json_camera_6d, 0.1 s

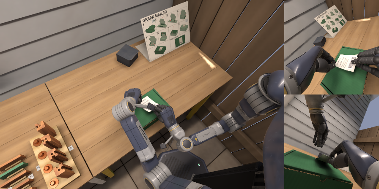R 63 73 859, -56 -37 75, -12 -85 -51, 0, tips 16 40 124, 17 51 125, 6 45 63, -10 43 56, -22 42 51. L -15 36 840, 18 38 91, -5 92 -38, 0, tips 15 -41 125, 21 -52 126, 4 -50 125, -13 -51 122, -28 -53 110. Base. Camera 896, 7 -51 -86
{"right": {"position": [0.063, 0.073, 0.859], "rotation": [-0.822, 0.370, -0.433, -0.118, -0.854, -0.507], "gripper": 0.000, "thumb": [0.016, 0.040, 0.124], "index": [0.017, 0.051, 0.125], "middle": [0.006, 0.045, 0.063], "ring": [-0.010, 0.043, 0.056], "little": [-0.022, 0.042, 0.051]}, "left": {"position": [-0.015, 0.036, 0.840], "rotation": [0.983, -0.027, -0.183, -0.046, 0.923, -0.382], "gripper": 0.000, "thumb": [0.015, -0.041, 0.125], "index": [0.021, -0.052, 0.126], "middle": [0.004, -0.050, 0.125], "ring": [-0.013, -0.051, 0.122], "little": [-0.028, -0.053, 0.110]}, "base": [0.000, 0.000, 0.000]}

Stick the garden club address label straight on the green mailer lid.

{"right": {"position": [0.066, 0.084, 0.869], "rotation": [-0.824, 0.369, -0.431, -0.128, -0.861, -0.492], "gripper": 0.000, "thumb": [0.020, 0.048, 0.121], "index": [0.019, 0.039, 0.121], "middle": [0.006, 0.045, 0.063], "ring": [-0.010, 0.043, 0.056], "little": [-0.022, 0.042, 0.050]}, "left": {"position": [-0.015, 0.036, 0.840], "rotation": [0.983, -0.027, -0.184, -0.046, 0.923, -0.382], "gripper": 0.000, "thumb": [0.015, -0.045, 0.124], "index": [0.021, -0.048, 0.125], "middle": [0.005, -0.049, 0.125], "ring": [-0.013, -0.051, 0.122], "little": [-0.028, -0.053, 0.110]}, "base": [0.000, 0.000, 0.000]}
